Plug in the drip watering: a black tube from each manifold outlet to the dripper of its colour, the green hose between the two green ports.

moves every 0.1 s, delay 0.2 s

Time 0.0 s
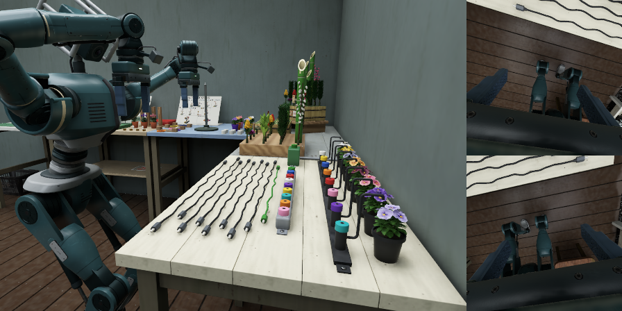C513 R434518445501600500480500402110e383477392 L458520539500600500481500402110e435477609

hold
R500498500 L500498500
R500493500e500493500 L500493500e500493500
R500487500e500486500 L500487500e500486500
R500481500e500480500 L500481500e500480500
R500476500e500478500 L500476500e500478500
R500472500e500476501 L500472500e500476499
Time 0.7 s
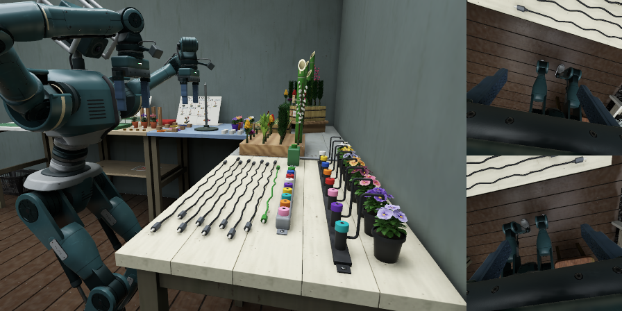C513 R434514445501600500480500402110e383474392 L458515539501600500481500402110e435474609

R500475500e500477500 L500475500e500477499
R500478500e500479500 L500478500e500478500
R500479500e500479500 L500479500e500478500
R500479500e500479500 L500479500e500479500
R500479500e500479500 L500480500e500480500
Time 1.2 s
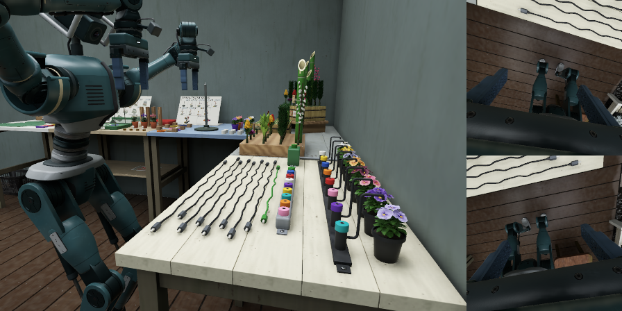C513 R434501445501600500480500402110e383462392 L459502540501600500481500402110e435462609

R500480500e500479500 L500480500e500480500
R500481500e500480500 L500481500e500480500
R500481500e500481500 L500481500e500480500
R500480500e500480500 L500480500e500480500
R500480500e500479500 L500479500e500480500
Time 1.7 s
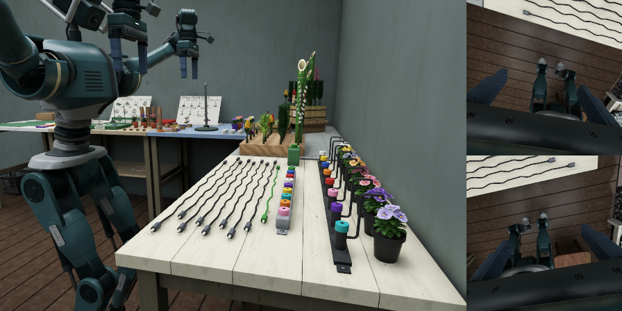C513 R434490445501600500480500402110e383451392 L458491540500600500481500402110e435450609

R500482500e500480499 L500482500e501480500
R500488500e500483499 L500488500e501483501
L500495500
R500499500 L500499500
hold
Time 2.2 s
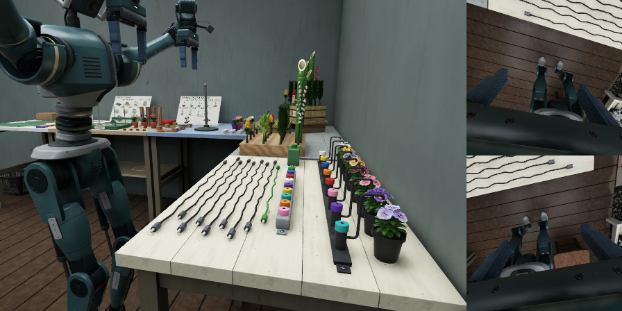C513 R434481445501600500480500402110e383441392 L458483539500600500481500402110e435440609

hold
hold
R500500507505503500460 L495497492496497502460
R500500516511507501460 L490495482490492505460
R500499528520513502460 L481489469482486509460
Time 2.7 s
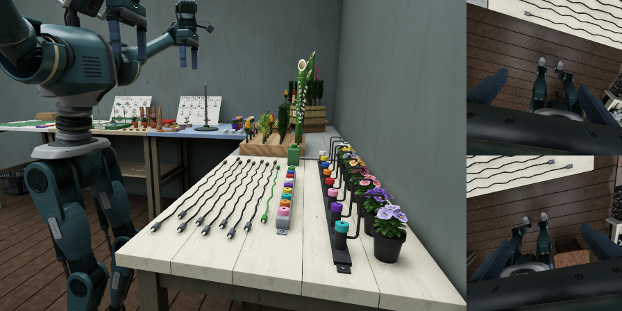C513 R434481446501600500480501402109e383440392 L458483539500600500481500402110e435440609

R500496538528518503460 L474482459476481513460e497502506
R500491542532521505460 L470475454474478517460
R501485540533523507460 L470470454474476521460
R504478537533524510460e491512492 L472464456475475525460
R506473534533524513463e491511493 L476460460476475527460
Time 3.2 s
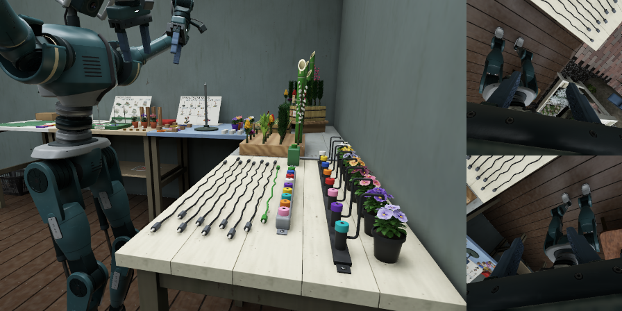C513 R434479463501590544452539421064e381446388 L446474520486591461516463409068e434441611

R508468528533523515500e491512493 L480457465478477529500
R509465522533523517500e491513493 L484457470480478530500
R513462516533523520500e491513493 L489457475482480531500
R515461511533522521500e491512494 L494459480483481531500
R518461504533521523500e491511495 L500460484485482532500
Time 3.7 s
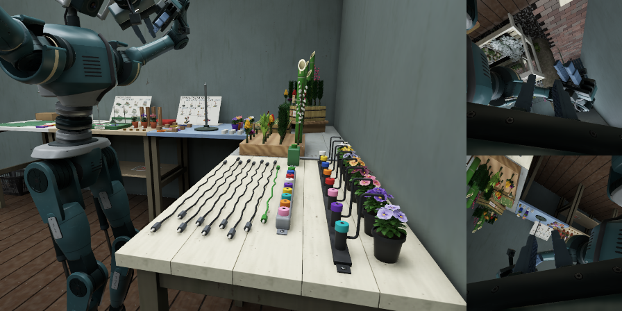C513 R438463478511551585416550480022e377452384 L436452500474555421572456446024e433442614

R519462498533520524500 L504462487486483533500
R521465493532518525500 L508464490486484534500
R524468488532517525500 L512467493487485535500
R526472483533517527500 L518470496487485537500
R526477478532516527500 L522474498488485538500
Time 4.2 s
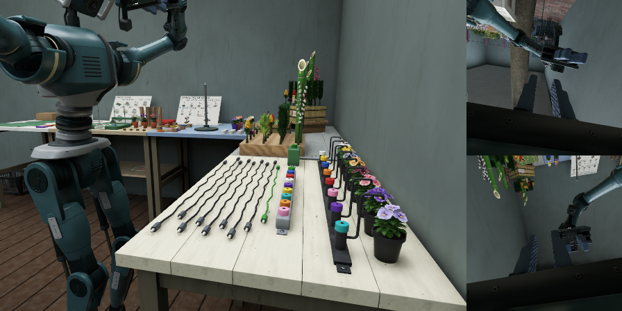C513 R448443478533505594405503532022e372458382 L437432493482516403598500481023e432443616

R527482475533514528500 L526478501488485539500
R528487473533514528500 L530483503488486539500
R528494472533513528500 L534490506488486540500
R527500471533512529500 L536497508489486541500
R526508470532512529500 L538504511489486541500
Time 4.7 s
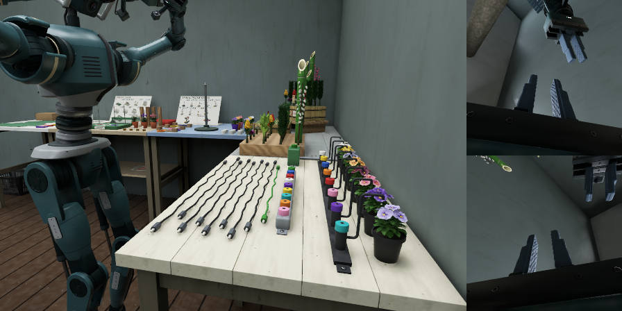C513 R463433466562478575432436537022e370463380 L450420493507489401578563499023e429443618

R524513471531512528500 L538511512489486540500
R522520472532512529500 L539519514489485541500e498501503
R519525475531512528500 L537525515490485541500e499501502
R516532477530512528500 L535534517490485541500e498501502
R513537479530513528500 L532540519490484541500e498500502
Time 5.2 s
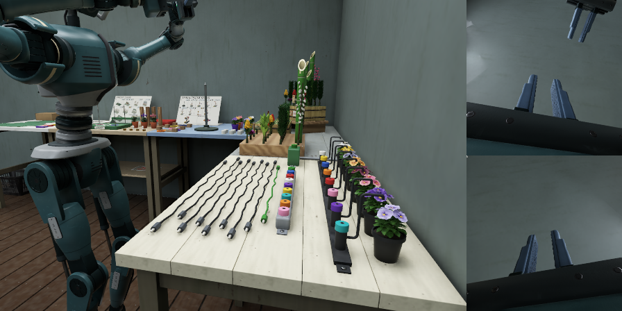C513 R476439451587482545483402495022e372471380 L471425500543487411513599492023e427442620

R509541483529513528500 L528546521491482541500e499501501
R505545486528514529500 L524552522492481541500e500501501
R499549489527514529500 L518558524493481540500
R494550493526515529500 L513560525494480540500
R489552497524515530500 L505564527496478540500
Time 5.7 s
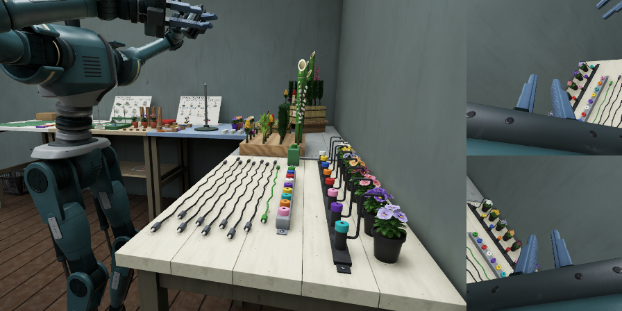C513 R481461441597514521524421444022e375475380 L486449511569517429448579468023e426443621

R484551499521516529500 L497565528497478538500e501502500
R477552501519517530500 L489565530499477537500e501502500
R469552503518518532500 L482564532501476537500e502503500
R461551505516519533500 L474561533503476536500e502503500
R454550506513520535500 L468558534505476535500e502503500
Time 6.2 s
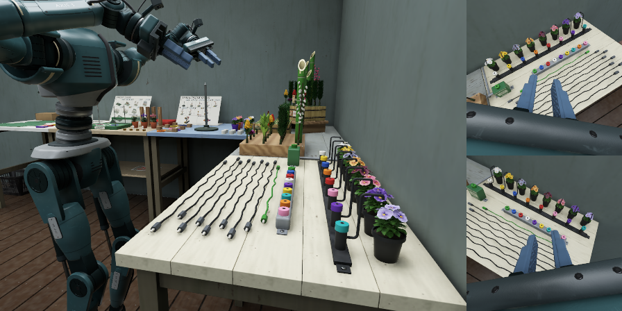C513 R472488440581558509533469411022e379476381 L485483526565562455428529436023e427445622

R448545507509520535500 L463552534507476532500e503503499
R448537506505519533500 L463544531508478529500e503503499
R457526504503514526500 L468532525508483522500
R471515502501509517500 L478519517506490515500
R486507500500505509500 L489508508503495507500
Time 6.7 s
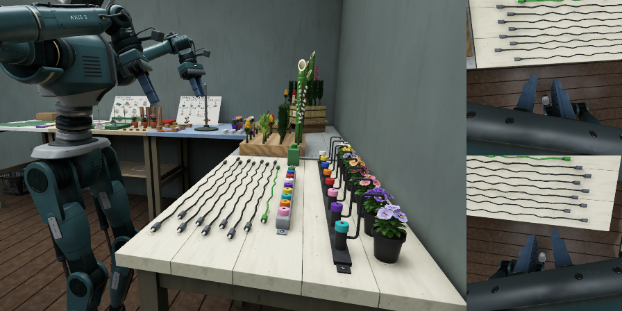C513 R447512443535594501507499400022e384477383 L467511543530594485454500411023e428447622

R496502500 L497503502
hold
hold
hold
hold
B503500500
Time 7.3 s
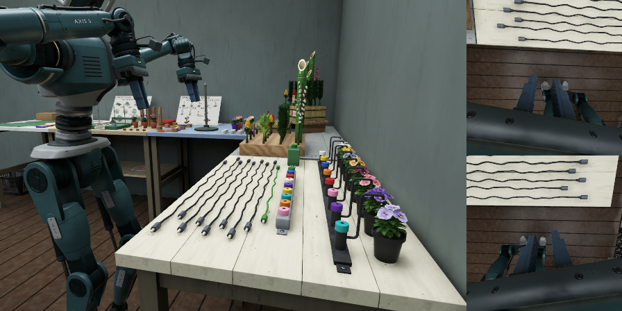C513 R441514443524597500500500400022e385477383 L462515546523597490460500408023e428448622

B511500499
L501500500500500501500 B523500498
B535500497
B546499497
B555499496
B561499495
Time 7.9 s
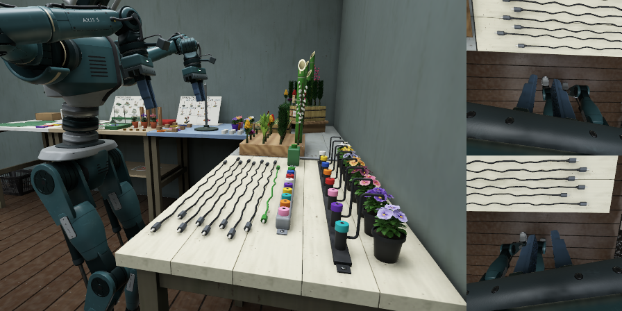C513 R449514441524597500500500400022e393477382 L471514544522597490460500408023e437448620

B564499495
B565499495
B566499495
B561500495
B555500496
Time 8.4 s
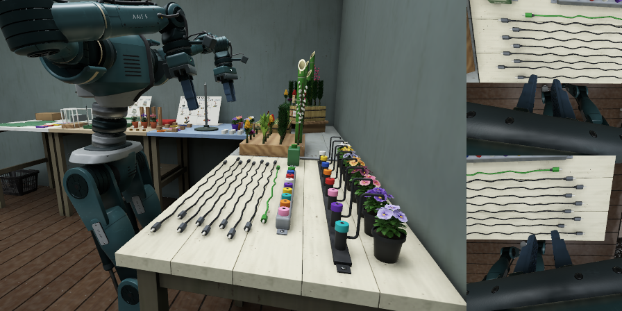C513 R480514433524597499498500400022e422477374 L503514535522597490458500409023e471448611

B547499496
B539499497
B527500498
B515500499
hold
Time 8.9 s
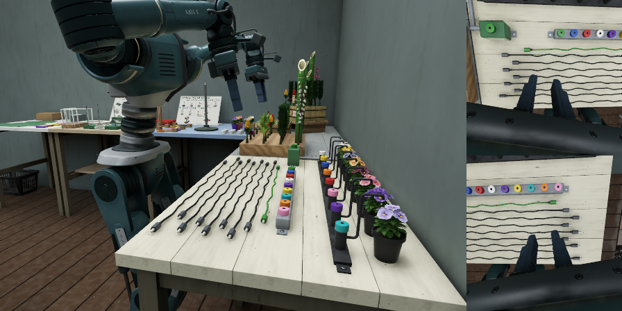C513 R506515425524597499497500400022e448477367 L531515527521597489457500410023e500448604

hold
hold
hold
hold
hold
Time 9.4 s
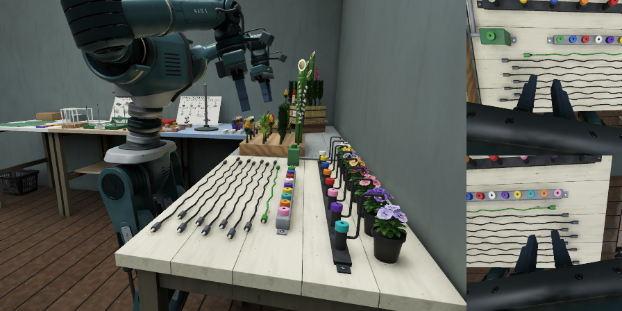C513 R509514424524597499497500400022e451477366 L534514526522597489457500410023e503448603

hold
R501515498499499501500 L503514506501501500500
R502530496498496503500 L506529512503503501500e504517504
R502537495494490509500 L507536514509509505500e512518497
R502534495490484514500 L507535514515516507500
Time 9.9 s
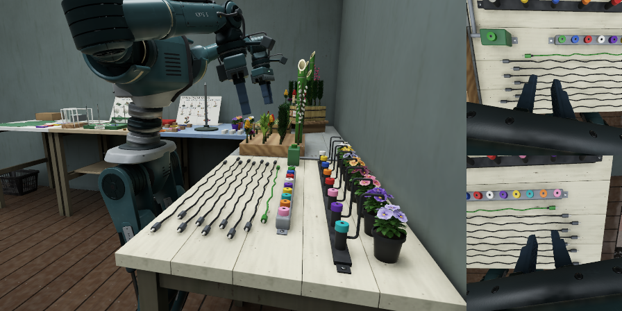C513 R510519423523597498498499400022e451478366 L535518527521597490456501410023e504449603

R503531496488481516500 L507531513518519508500
R502528497488481516500 L506528512519519509500e523505474
R502525497488481516500 L505525510519519509500e523510474
R502524497487480516500 L504524509519520509500
R502522498487481516500e531496520 L504523509518519508500
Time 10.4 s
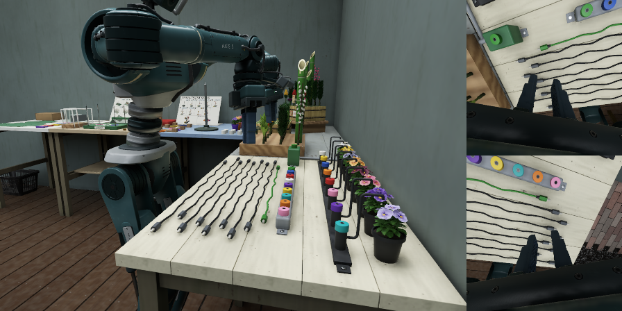C513 R511536421500599483530484406022e462484371 L539535534508599515430516430023e513455595

R501522498488481516500e531488521 L505522509518519508500e518511471
R501521498488481516500e531486524 L505522510519519508500e517518472
R502522498488481516500e531489528 L504523510519519508500
R502522497488481516500e529490529 L504523509518519508500
R502523497488480516500e528496532 L504524509519520509500
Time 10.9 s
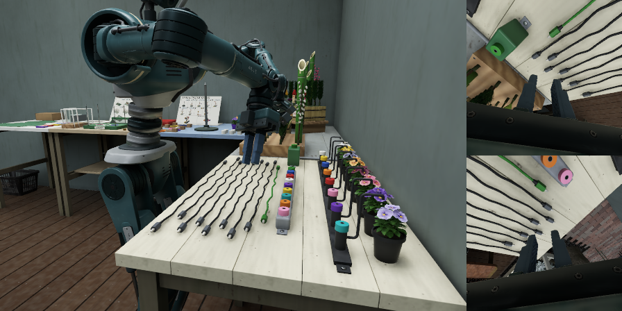C513 R512548420482589457566479428022e478481382 L541548540503589546408521466023e524462579

R502523496488481516500 L505524510519519509500e509528475
R501525495488481516500 L505526511518519508500e507531477
R500529494488481516500 L504531512518519508500
R499531492489482515500 L504533513517518508500
R498531490492487510500 L504532512512512505500e499531489
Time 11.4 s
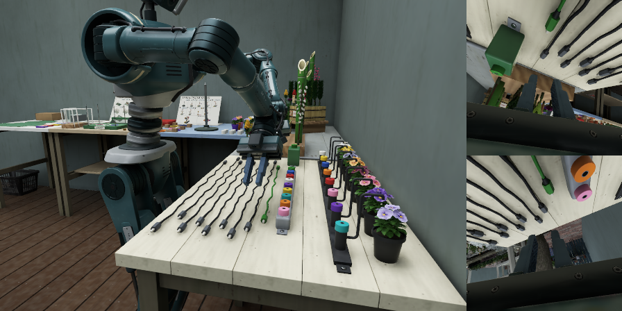C513 R513561417478569431592491461022e492482398 L544561545511569571401509507023e530473564

R497529489496493505500 L503529511505506502500e497530500
R498518493499497502500 L501519507e498516502
L501507503500501500500e500504499
hold
hold
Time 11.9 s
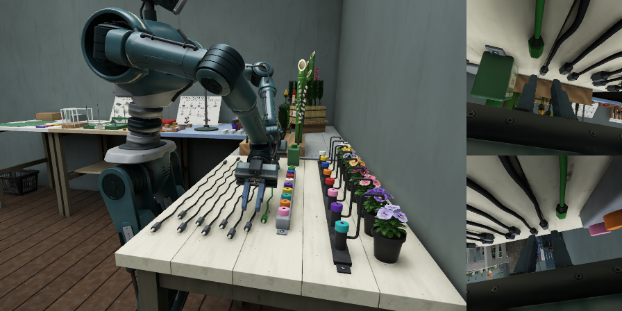C513 R512574413481559421597501477022e494493407 L545575551519559579403500523023e530487558

hold
L500500500
R500502498 L500502502
R499505494 L501505507e498506509
R497508490 L503507512e497509514
R497510488 L504509515500501500500e496510516
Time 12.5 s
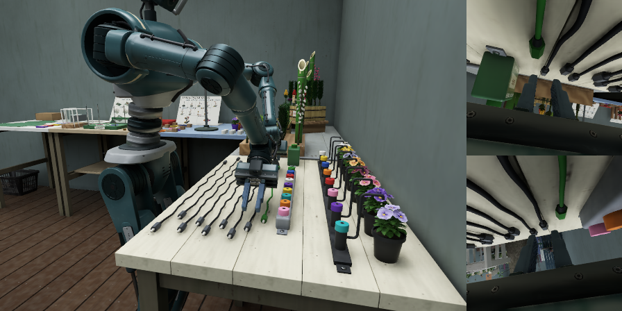C513 R512574413481559421597500477022e494493406 L545575551519559579403500523023e530487558

R497510487 L504509515
R497508488 L503509513
R497507490 L502508511e497507509
R498507491 L502507509e496509511
R499505494 L502505506e497507507
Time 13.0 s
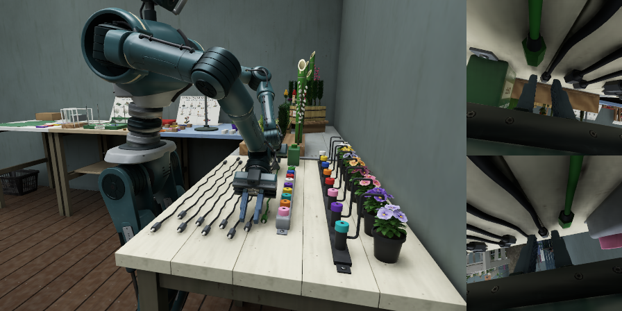C513 R511579406481559421597500477022e492495404 L547580558520559579403500524023e528491564

R499502497
hold
hold
R500500501500500500477 L500500500500500500477
hold
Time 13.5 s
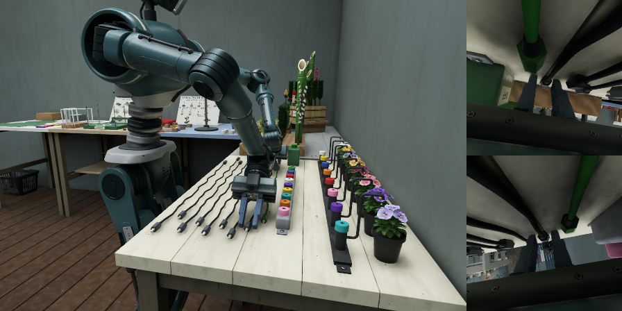C513 R510581404481559421597500477022e491495402 L547581561520559579403500524023e527494567

hold
hold
hold
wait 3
R502484502 L502484497499499500500
R504467504502501499500 L505466494498498499500
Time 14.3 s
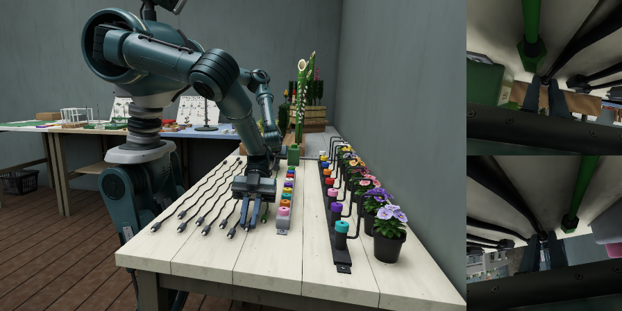C513 R510581404481559421597500477014e492496402 L547581561520559579403500524014e527494567

R506452506506503496500 L507451491494495496500
R506446506510505493500e490457475 L507445491489491494500
R507443507513506491500 L509441489485488491500
R507443507515507490500 L510441487484485490500
R507447507516507489500 L510444483482484489500e491470520
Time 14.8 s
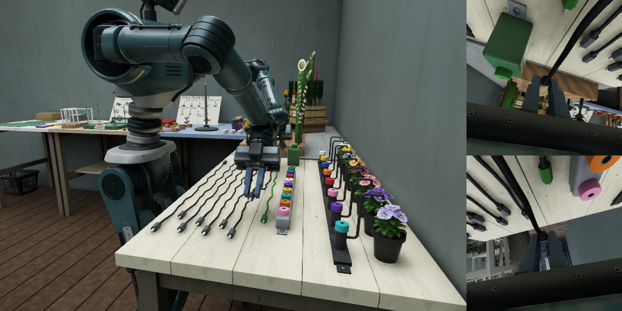C513 R513560407483568429596496473014e489482395 L551560557517567572401509514014e527482574

R508451508518508489500 L511447477481483488500e492474515
R508458508519508488500 L512453471480483488500e494480509
R509466508518508488500 L513461467480483488500e497484502
R510474507518508488500 L514468461479483488500
R510481507518508488500 L514474458479483488500
